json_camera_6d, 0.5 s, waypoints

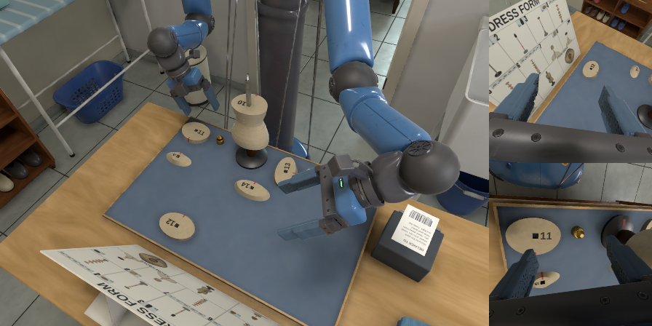R -132 -168 1034, 38 67 64, 89 -8 -44, 92. L 74 79 580, -81 32 49, 7 -78 62, 82. Base. Camera 821, -5 -62 -78
{"right": {"position": [-0.132, -0.168, 1.034], "rotation": [0.241, -0.736, 0.632, 0.895, -0.083, -0.438], "gripper": 0.092}, "left": {"position": [0.074, 0.079, 0.580], "rotation": [-0.586, -0.536, -0.607, 0.068, -0.780, 0.622], "gripper": 0.082}, "base": [0.000, 0.000, 0.000]}

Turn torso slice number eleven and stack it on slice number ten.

{"right": {"position": [-0.156, -0.150, 1.082], "rotation": [-0.544, -0.584, 0.603, 0.828, -0.489, 0.274], "gripper": 0.092}, "left": {"position": [0.074, 0.078, 0.580], "rotation": [-0.586, -0.536, -0.607, 0.068, -0.780, 0.623], "gripper": 0.082}, "base": [0.000, 0.000, 0.000]}
